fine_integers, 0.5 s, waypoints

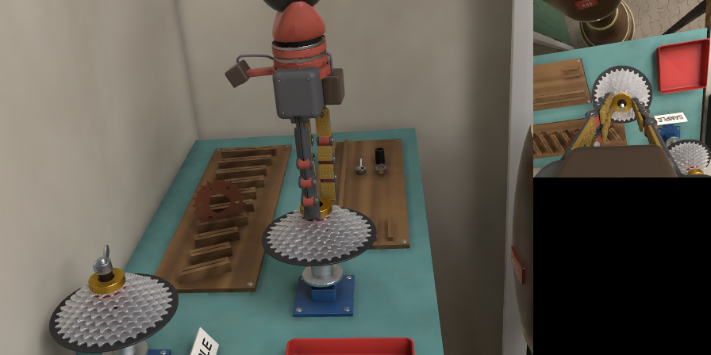R 471 41 152, -1 0 -100, 19 98 0, 40. Base. Camera 445 867 577, 9 -90 -43, -99 -4 -12
47050,4145,15223,-3058,-31213,34,3954,0,0,0

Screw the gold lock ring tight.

47096,4147,15271,-3056,-31209,46,4,0,0,1
